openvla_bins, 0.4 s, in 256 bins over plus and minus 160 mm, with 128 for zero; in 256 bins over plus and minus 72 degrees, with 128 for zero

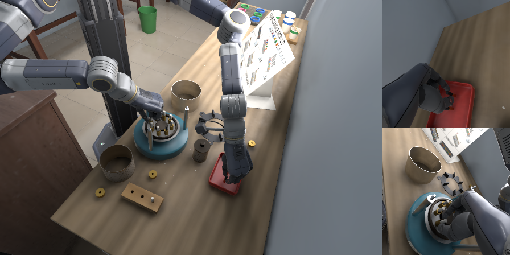R -137 -35 713, -10 63 77, 93 -22 29, 5, tips 15 32 124, 16 59 126, 6 44 69, -10 41 61, -21 40 56. L 115 159 671, -9 63 77, -27 -76 58, 4, tips 15 -32 125, 15 -60 126, 6 -44 70, -10 -41 62, -21 -40 56. Base. Camera 649, 10 -63 -77

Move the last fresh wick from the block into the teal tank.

131 110 102 128 128 128 20 128 128 128 127 129 127 128 127 131 128 127 131 128 128 130 131 106 103 127 129 130 22 128 128 128 128 128 127 128 128 130 128 128 130 128 128 129 128 128 128
